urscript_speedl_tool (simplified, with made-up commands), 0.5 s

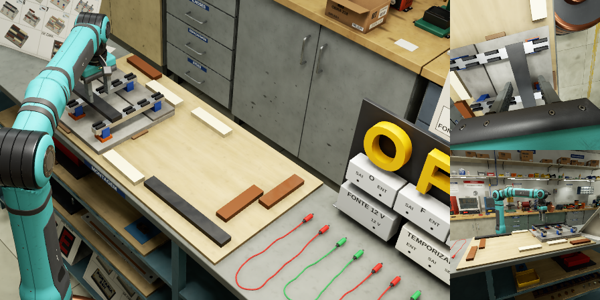R -319 1118 1501, 0 100 0, -71 0 -71, 52. Camera 2119, 3 66 75, 100 -5 0

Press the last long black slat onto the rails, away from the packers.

speedl(in_tool([0.234, 0.026, -0.003, 0.00, 0.00, 0.00]), a=5)
rq_move(134)
